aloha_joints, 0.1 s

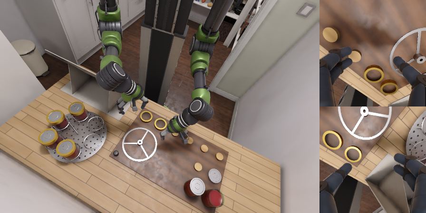R joints -26 -6 109 41 -104 94, 349 -12 191, 0 0 -100, 53 -85 0, 78, tips 0 -48 145, 12 46 146, -12 47 146. L joints 9 -17 105 37 -75 106, 383 208 108, 0 1 -100, 52 -86 -1, 77, tips 0 48 146, 12 -46 147, -12 -46 147. Torso joints 807. Base. Camera 703 122 800, -56 -2 -83, -26 95 15
[0.164, -0.294, 1.838, 0.654, -1.305, 1.848, 0.61, 0.000, 0.048, 0.146, 0.012, -0.046, 0.147, -0.012, -0.046, 0.147, -0.453, -0.106, 1.909, 0.719, -1.815, 1.642, 0.62, 0.000, -0.048, 0.145, 0.012, 0.046, 0.146, -0.012, 0.047, 0.146, 0.807, 0.000, 0.000, 0.000]

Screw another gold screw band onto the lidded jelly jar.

[-0.012, -0.446, 1.866, 0.656, -1.104, 1.919, 0.61, 0.000, 0.048, 0.146, 0.012, -0.046, 0.147, -0.012, -0.046, 0.147, -0.453, -0.105, 1.908, 0.719, -1.815, 1.641, 0.62, 0.000, -0.048, 0.146, 0.012, 0.047, 0.146, -0.012, 0.046, 0.146, 0.807, 0.000, 0.000, 0.000]
